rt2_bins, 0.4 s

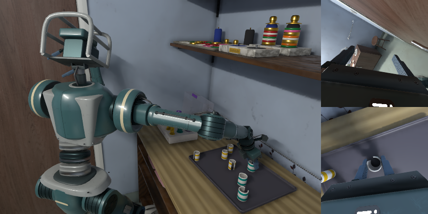R 302 -738 38, 26 -34 -90, -80 -60 0, 37. L 243 329 451, -49 75 -44, 45 -22 -87, 110. Base. Camera -659 -573 667, 88 30 -36, 32 -95 1

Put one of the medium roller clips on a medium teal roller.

0 130 132 170 128 128 128 179 128 128 128 128 128 128 0 128 128 128
